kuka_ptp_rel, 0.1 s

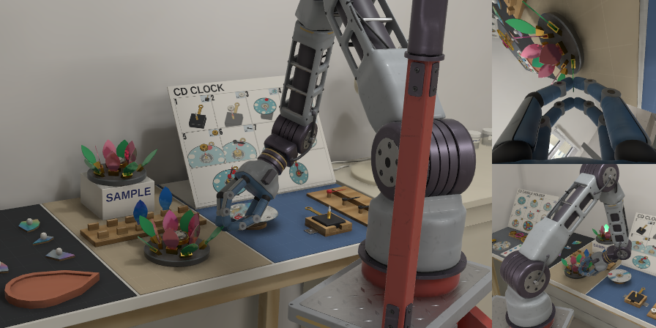R joints 32 47 116 55 59 48, 693 -68 893, 10 77 -63, -57 -48 -67, 0, tips 18 -6 146, 18 5 146, -18 5 145, -18 -6 146. Torso joints 459. Base. Camera -247 1167 1516, 56 -77 -30, -80 -60 4

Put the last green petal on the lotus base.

PTP_REL {A1 -0.14, A2 0.17, A3 -0.07, A4 0.16, A5 -0.09, A6 -0.07}
